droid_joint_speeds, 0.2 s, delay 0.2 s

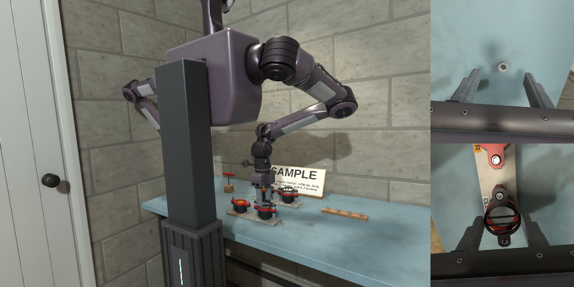R joints 65 20 -114 113 -68 -35 91, 239 -48 82, 0 0 -100, 100 0 0, 54. L joints 67 96 -124 106 -34 -11 3, 211 478 62, 0 0 -100, -100 0 0, 65. Torso joints 883. Base. Camera -600 -560 439, 74 67 -11, 66 -75 -7

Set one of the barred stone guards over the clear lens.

[0.00, 0.00, 0.00, 0.00, 0.00, 0.00, 0.00, 0.37, 0.00, 0.00, 0.00, 0.00, 0.00, 0.00, 0.00, 0.41, 0.000, 0.000, 0.000, 0.00]
